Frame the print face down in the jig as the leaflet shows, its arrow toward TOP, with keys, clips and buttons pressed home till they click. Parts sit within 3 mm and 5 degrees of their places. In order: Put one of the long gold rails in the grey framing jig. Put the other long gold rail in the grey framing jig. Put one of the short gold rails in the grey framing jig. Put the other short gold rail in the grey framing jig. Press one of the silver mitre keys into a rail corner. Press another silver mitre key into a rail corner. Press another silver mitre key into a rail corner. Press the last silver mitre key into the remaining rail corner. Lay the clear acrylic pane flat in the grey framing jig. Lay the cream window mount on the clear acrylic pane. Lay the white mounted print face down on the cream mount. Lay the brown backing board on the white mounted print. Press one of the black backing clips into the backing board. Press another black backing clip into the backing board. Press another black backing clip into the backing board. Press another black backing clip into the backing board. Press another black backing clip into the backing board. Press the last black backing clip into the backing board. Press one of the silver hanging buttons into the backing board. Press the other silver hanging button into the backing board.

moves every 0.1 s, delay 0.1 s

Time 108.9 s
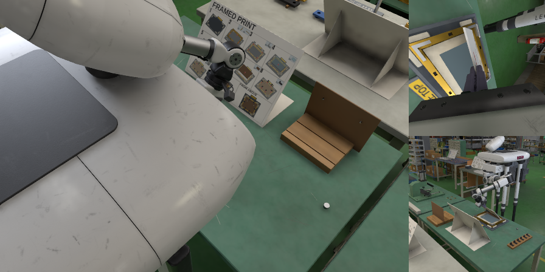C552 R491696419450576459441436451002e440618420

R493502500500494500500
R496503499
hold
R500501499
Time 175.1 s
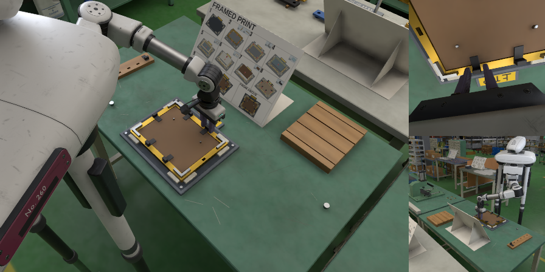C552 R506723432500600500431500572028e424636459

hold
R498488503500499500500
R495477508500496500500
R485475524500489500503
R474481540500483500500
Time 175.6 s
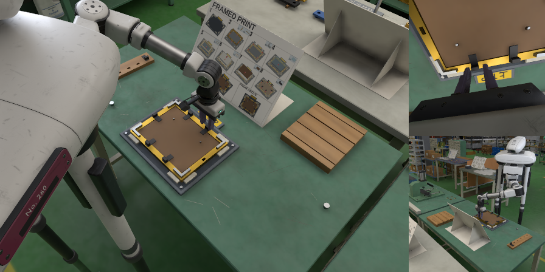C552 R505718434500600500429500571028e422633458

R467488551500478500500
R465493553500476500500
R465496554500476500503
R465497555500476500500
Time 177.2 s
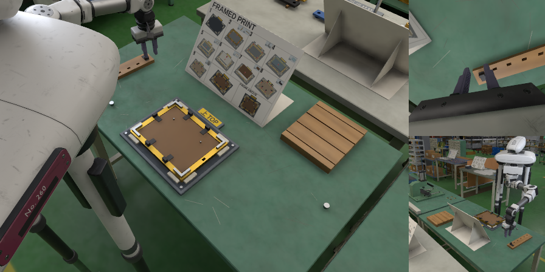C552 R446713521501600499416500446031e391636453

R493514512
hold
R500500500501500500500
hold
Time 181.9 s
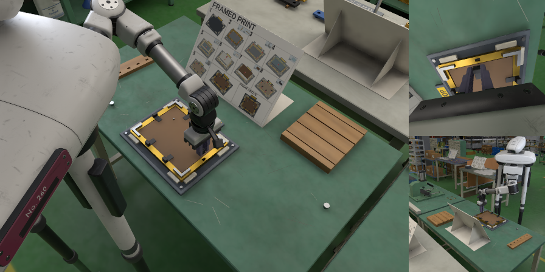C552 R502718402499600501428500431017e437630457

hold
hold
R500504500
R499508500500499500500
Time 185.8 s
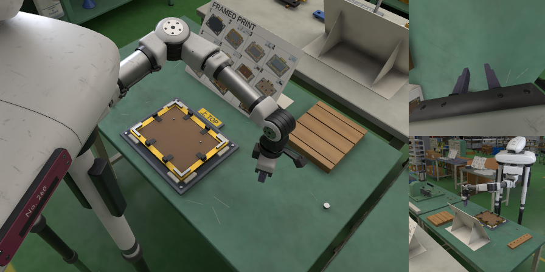C552 R551713379499600500467500406034e483635435

R553507476500486499500
R552510476500486499500
R549513478501486500500
R537518484501490500500
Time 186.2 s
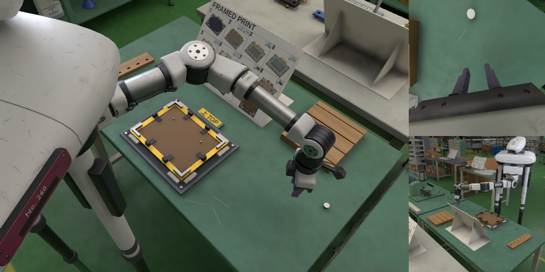C552 R573715368500600500488500401034e499640417

R523520490501494499500
R511514497500497498500
hold
R501501501
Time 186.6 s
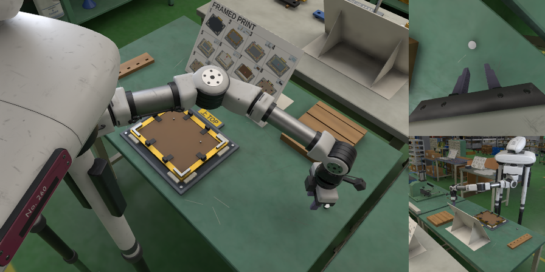C552 R584722363499600500499500400034e506646403

hold
hold
hold
R511502500
R522505499
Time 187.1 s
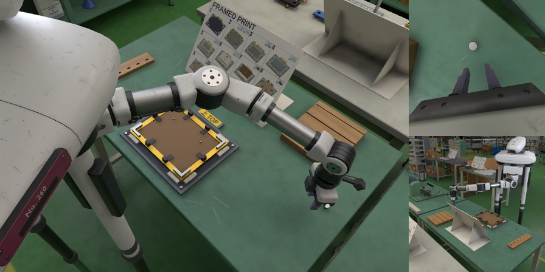C552 R585722363500600500499500400034e506646404

R527509497
R525513498
R516515499501500500500
R506516500
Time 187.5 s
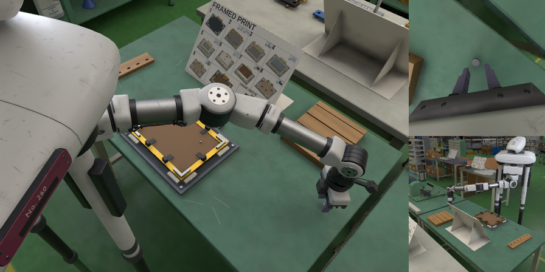C552 R595725362500600499499499400034e510651390

R502510501
hold
hold
R500501500500500500466
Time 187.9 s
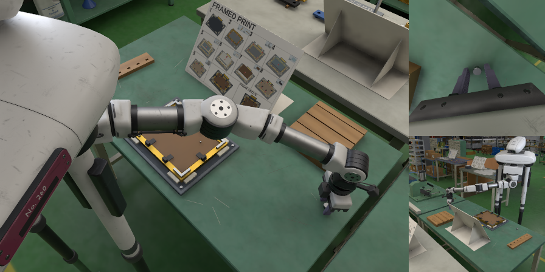C552 R596730362500600500499500400034e511654385

hold
hold
hold
hold
hold
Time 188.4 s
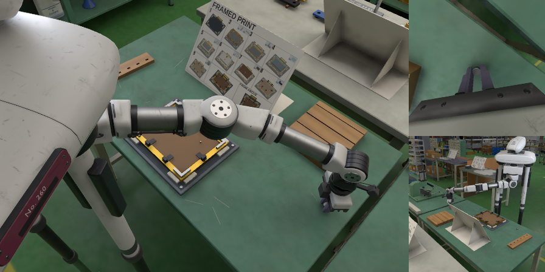C552 R596730362500600500499500400017e511654385

hold
hold
R495489503
R489479507
R476475515
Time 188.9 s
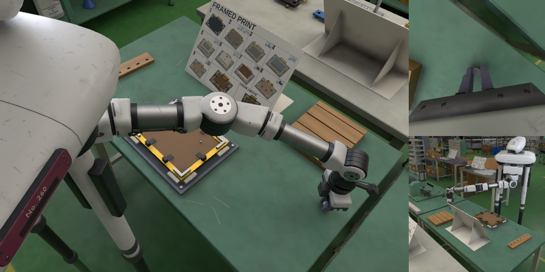C552 R595727363500600500499500400017e510653387

R462478521499500500500
R453482528
R449485530
R447488531
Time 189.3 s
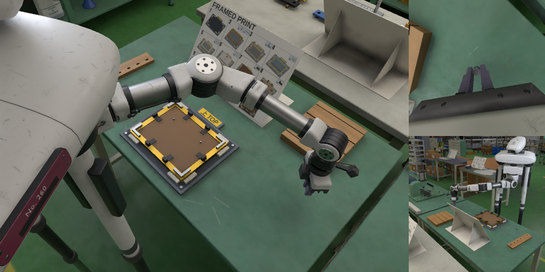C552 R579719373501600500499500400017e502644411

R447489531
R447490531
R447490531
R446491531
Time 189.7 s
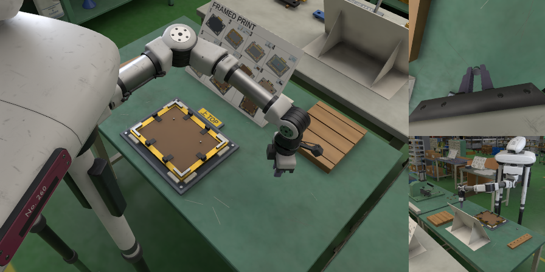C552 R556714386501600500499500400017e486637433

R446492531
R446493532
R447493532
R447494532
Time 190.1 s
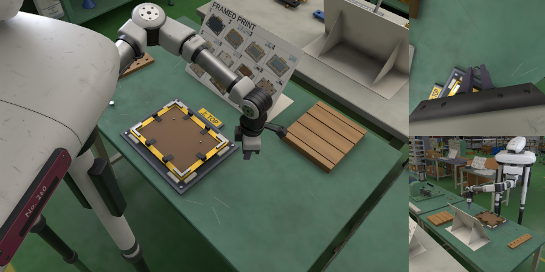C552 R533711399500600500499500400017e465631448

R447495531
R447498531500500500500
R448502531
R459508525
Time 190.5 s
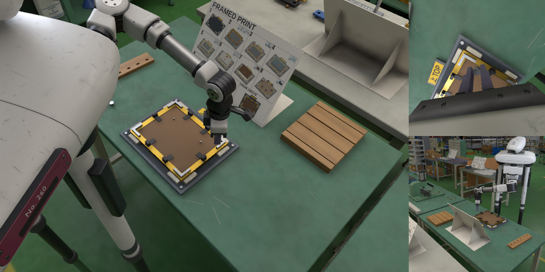C552 R510710412500600500499500400017e440626456

R472514517
R485512509
R495505503
hold
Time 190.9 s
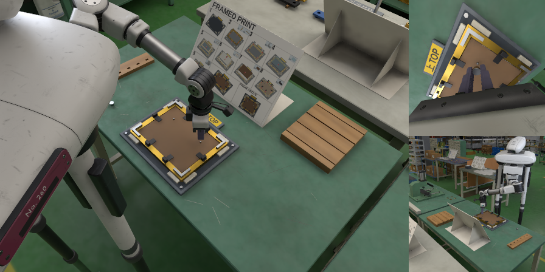C552 R500714418500600500499500400017e424627457

hold
hold
R500509499
R500516499
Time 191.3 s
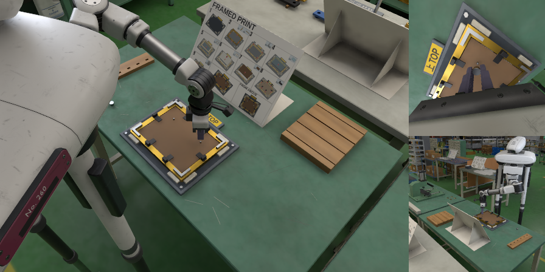C552 R500715418500600500499500400017e425627457

R500517499
R499513499
R499510499
R500508500
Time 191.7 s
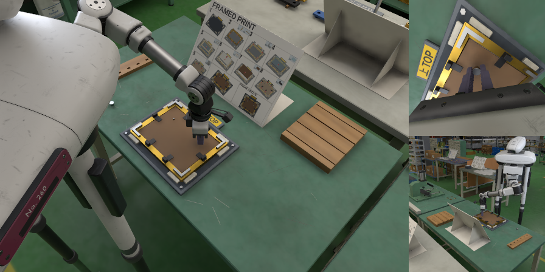C552 R500721418500600500499500400017e426630458

R501505500
hold
hold
R500505500
R500506500
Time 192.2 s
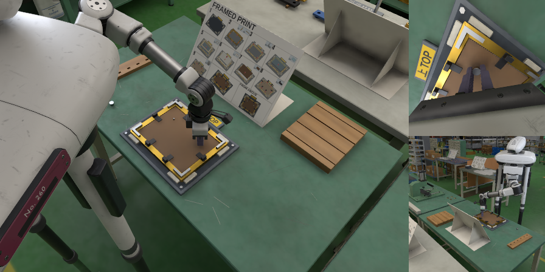C552 R500722418500600501499501400017e427631458

hold
R501503500
hold
hold
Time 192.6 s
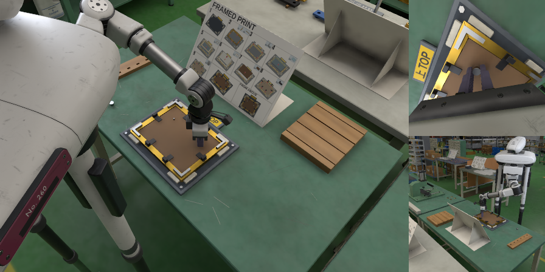C552 R500724418500600500499500400017e427632458

R500496500
R500492500
hold
hold
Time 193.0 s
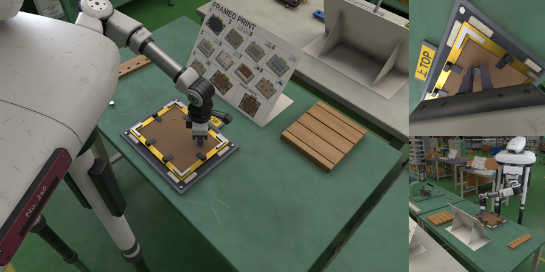C552 R500723418500600500499500400017e426631458

R500500500
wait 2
R500501500
R500503500500500500511
R500503500
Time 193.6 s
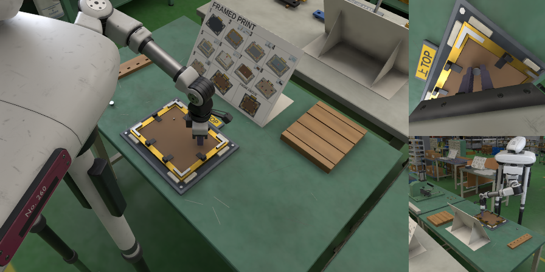C552 R500722418500600500499500400017e426631458

hold
hold
hold
hold
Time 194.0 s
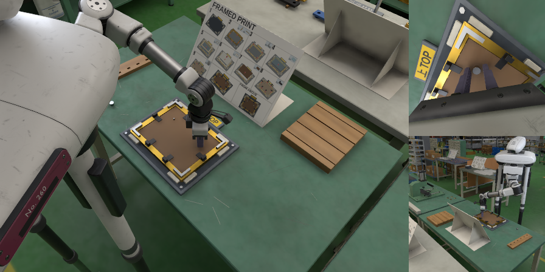C552 R500722418500600500499500400028e426631458

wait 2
R500494500
R500489500
R500489501
R499492501
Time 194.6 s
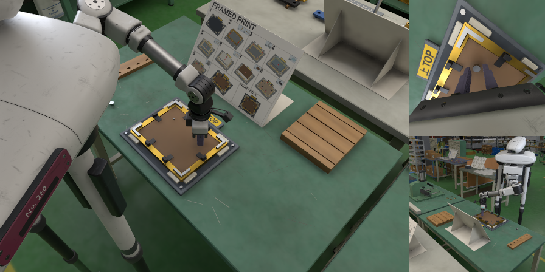C552 R500720418500600500499500400028e426630458

R499496501
hold
hold
R500500500500500500472
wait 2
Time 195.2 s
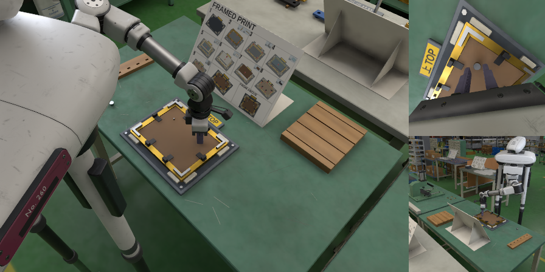C552 R499718418500600500499500400028e425629458

hold
hold
hold
R500501500
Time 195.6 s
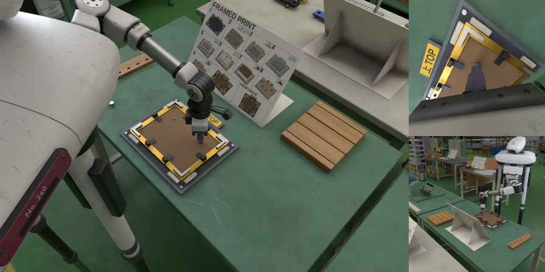C552 R499718418500600500499500400000e425629458

R500504500
R500507500
R500506500
hold
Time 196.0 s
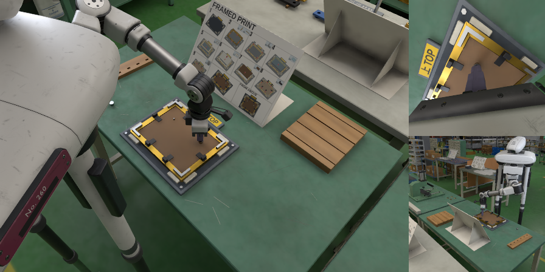C552 R499720418500600500499500400000e425629458

hold
R500503500
R500506500
R500508500
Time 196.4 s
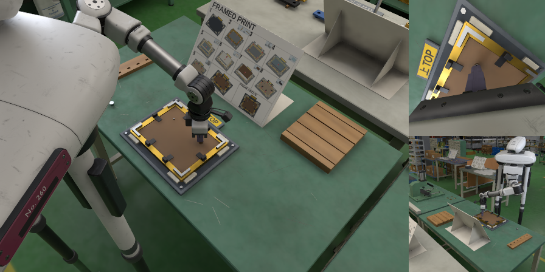C552 R499721418500600500499500400000e425630458

R500510500
hold
R500510500
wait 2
R499498501
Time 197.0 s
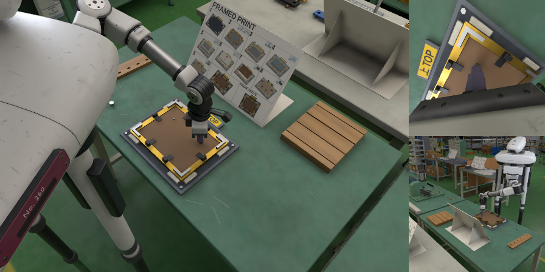C552 R499721418500600501499501400000e426630458

R496486503499498500534
R484479510499490500500
R468478518500482500500
R455486525500475500500
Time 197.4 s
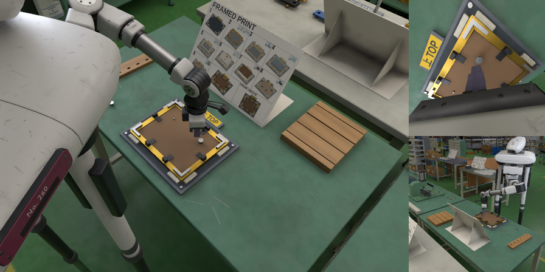C552 R495715421500600500508500400000e421627457

R448493528500471500500
R446498529500470500500e432493481
R445499529500471501500
R445501529500471501500
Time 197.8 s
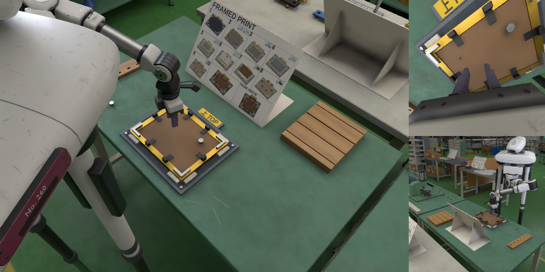C552 R473712432501600500548500412034e394622451

R444502528500470501500
R444503527500470500500
R444504526500471500500
R443505525500471501500
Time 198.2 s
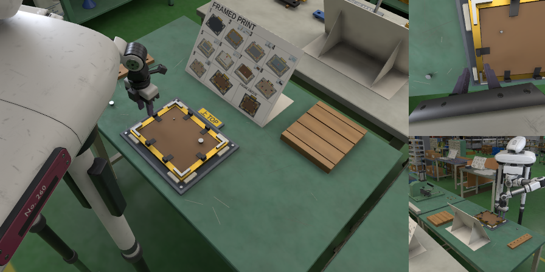C552 R449713444501600500581499441034e369619437

R443506523500470501500
R443509520500470500500
R445513516500472500500
R458518511500479501500
